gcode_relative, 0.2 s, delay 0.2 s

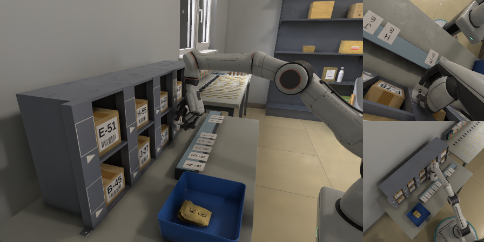R 801 -95 103, 61 14 -78, -79 2 -61, 28, tips 23 47 174, 34 99 178, 9 93 177, -14 57 92, -30 56 83. Base. Camera 286 750 485, 48 -80 -36, -85 -52 1

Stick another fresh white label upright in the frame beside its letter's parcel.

G91 G1 X0.3 Y0.0 Z3.9 A0.0 B0.0 C0.0 S35.2
